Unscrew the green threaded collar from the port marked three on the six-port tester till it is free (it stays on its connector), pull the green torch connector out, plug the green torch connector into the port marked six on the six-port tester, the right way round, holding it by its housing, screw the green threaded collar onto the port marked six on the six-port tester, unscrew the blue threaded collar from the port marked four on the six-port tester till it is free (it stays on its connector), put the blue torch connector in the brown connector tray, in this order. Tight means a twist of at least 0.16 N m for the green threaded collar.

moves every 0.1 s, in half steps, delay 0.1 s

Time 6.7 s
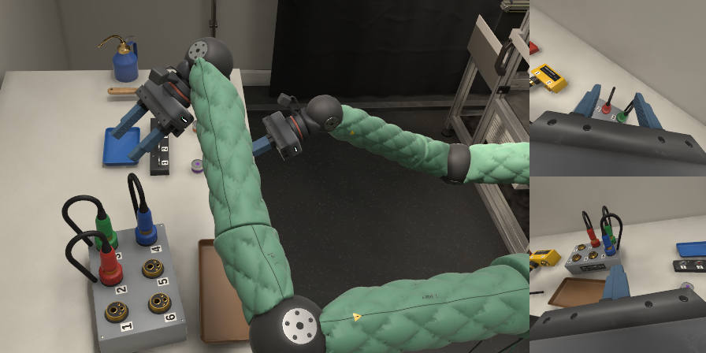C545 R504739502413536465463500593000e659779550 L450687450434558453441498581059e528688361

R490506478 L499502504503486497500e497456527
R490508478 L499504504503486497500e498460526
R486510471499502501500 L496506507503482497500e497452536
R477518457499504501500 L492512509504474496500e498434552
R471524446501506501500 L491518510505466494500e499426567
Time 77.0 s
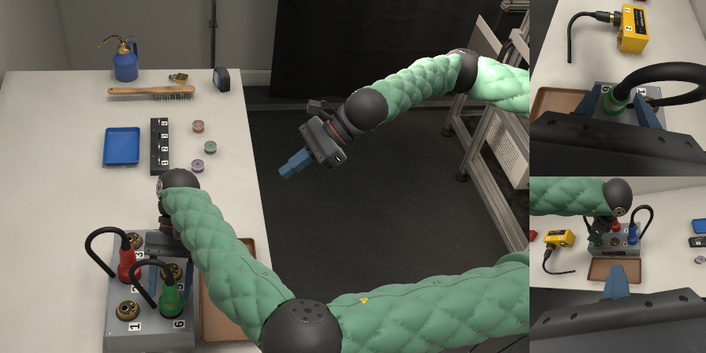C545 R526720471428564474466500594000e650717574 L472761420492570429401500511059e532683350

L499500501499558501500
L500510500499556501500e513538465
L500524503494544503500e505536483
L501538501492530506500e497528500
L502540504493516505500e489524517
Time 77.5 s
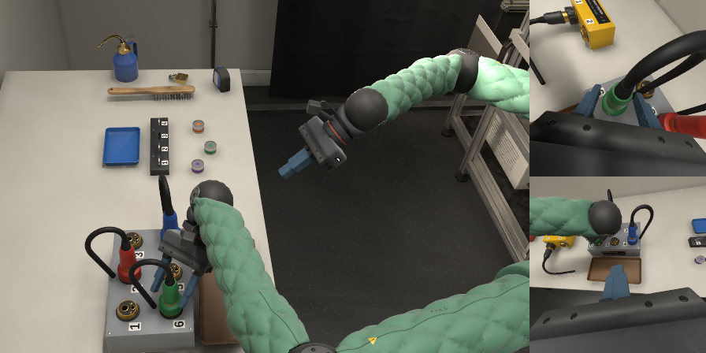C545 R526720471428564474466500594000e650717574 L471765421459568439416499555059e535692340

L501532501494506503500e488514522
L503516500
hold
hold
hold
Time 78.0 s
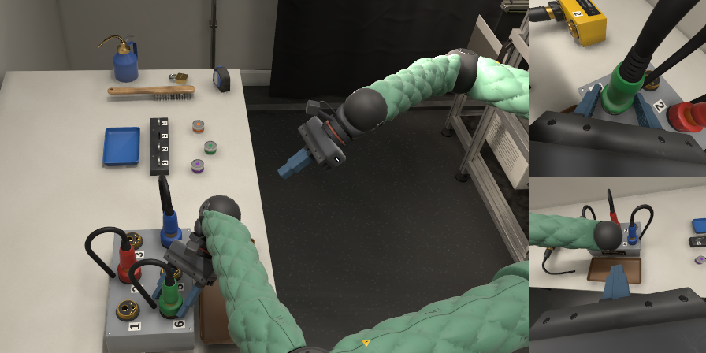C545 R526720471428564474466500594000e650717574 L470771421455565439419499559059e535693341

hold
hold
hold
L503496503
hold
hold
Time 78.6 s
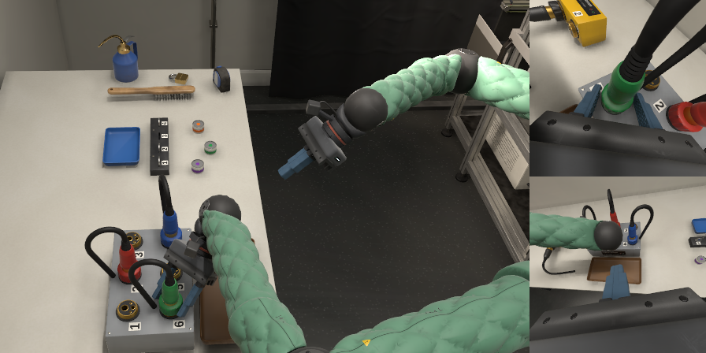C545 R526720471428564474466500594000e650717574 L471771421455565439419499559059e535693341

hold
L503496500499500501460
L503496500499504501460
L503496500499520499460
L500496500500536500460
L499496501500554500490
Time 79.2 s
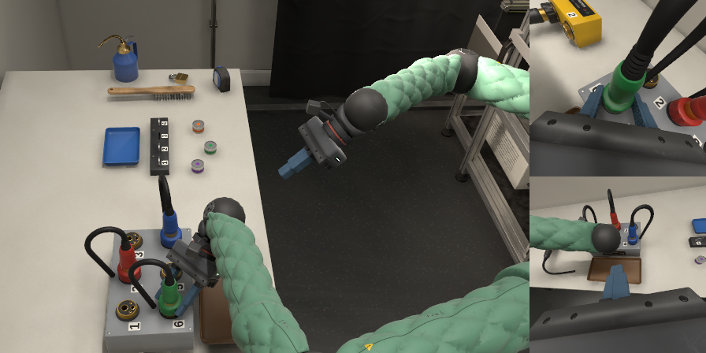C545 R526720471428564474466500594000e650717574 L470771421446564445428499570048e537695337

L499496501500568500490
L500496503500574500490
L500496503499574499500
L502496504499574499500
L502496504499574501500
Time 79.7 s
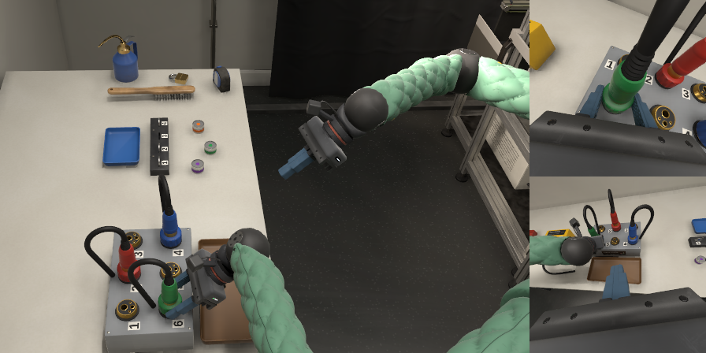C545 R526720471428564474466500594000e650717574 L470771423424564490487499599048e553704313

L504498504497574500500
L504498504499574499500
L506498503499572499500
L506498503497568500500
L507498501497560500500
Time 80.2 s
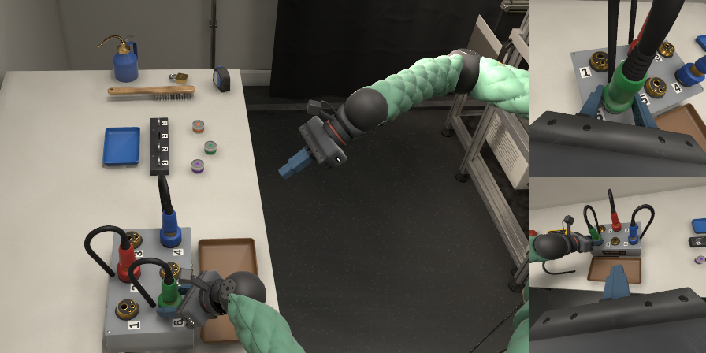C545 R526720471428564474466500594000e650717574 L470771425434564540551500586048e570710296

L507498501497550500500
R504496501 L507498501499544501500
L507498498499542501500
L507498498497538500500
L506498497497536500500
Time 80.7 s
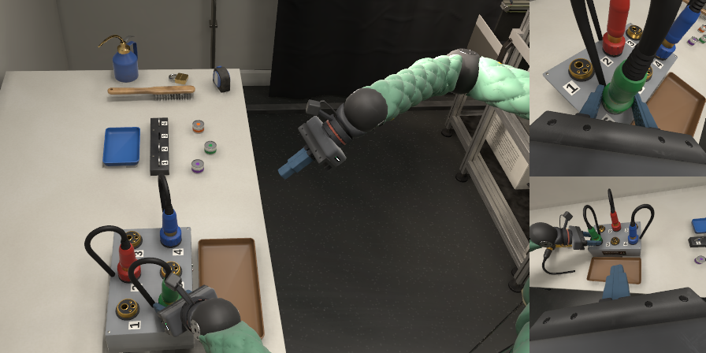C545 R526720472428564474466500594000e650717574 L471771425457564563582500557048e572706294

L504498498499538501500
L506498497499540501500
L506498497497546500500
L506498497499550501500
L506500500499556501500
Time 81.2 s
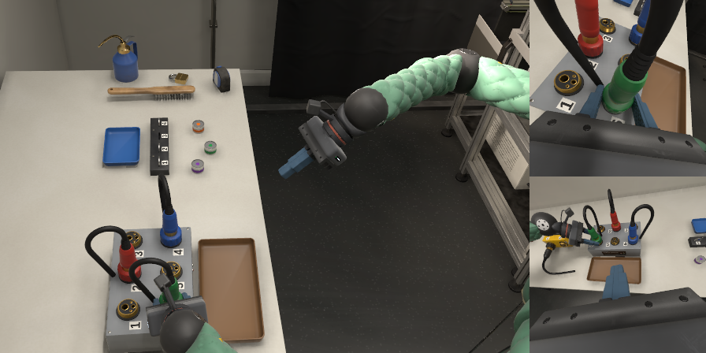C545 R526720471428564474466500594000e650717574 L472771425485564576598499519048e569708297

L507500498497564503500
L507498498499570501500
L506498497499570501500
L504498498500560503500
L503498500500548503500
